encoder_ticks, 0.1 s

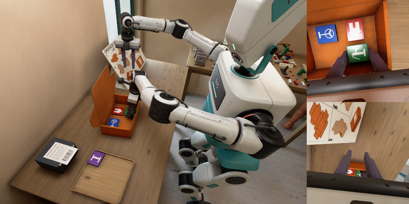R joints 104 33 -92 60 -82 101 -62, 582 -276 1001, 0 0 -100, -100 1 0, 40. L joints 97 -6 -112 65 -85 69 -109, 538 -71 828, 21 0 -98, -1 -100 0, 64. Torso joints 309. Base. Camera 365 549 1547, 5 -71 -71, -99 -12 6
3234,2427,1003,2733,1111,3199,1342,40,3150,1975,779,2783,1075,2831,805,64,309,0,0,2048

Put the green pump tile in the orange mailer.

3235,2427,1003,2733,1111,3199,1343,40,3138,1971,772,2775,1068,2822,805,79,309,0,0,2048
